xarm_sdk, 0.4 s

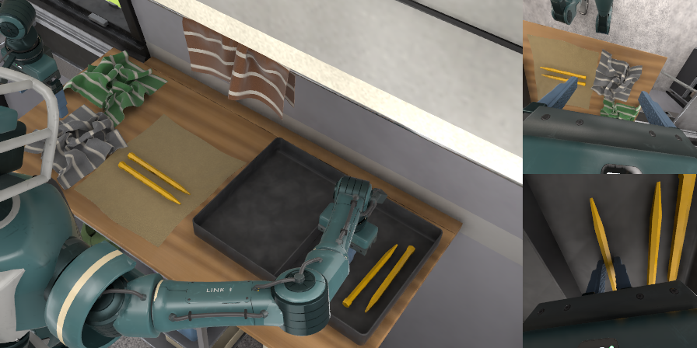R 504 -412 18, 0 -1 -100, 2 -100 1, 17. L 316 230 244, 0 0 -100, 0 100 0, 110. Base. Camera -255 -763 1290, 51 38 -78, 60 -80 0
right.set_servo_cartesian([503.8, -412.4, 17.5, 179.7, 0.0, 1.2])
right.set_gripper_position(130)
left.set_servo_cartesian([315.8, 229.6, 243.7, 180.0, 0.2, -179.9])
left.set_gripper_position(850)
base.move(0.0, 0.0, 0.0)

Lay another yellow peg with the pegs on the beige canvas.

right.set_servo_cartesian([503.5, -412.0, 25.1, 179.7, 0.0, 1.2])
right.set_gripper_position(66)
base.move(-0.1, -0.1, 0.0)
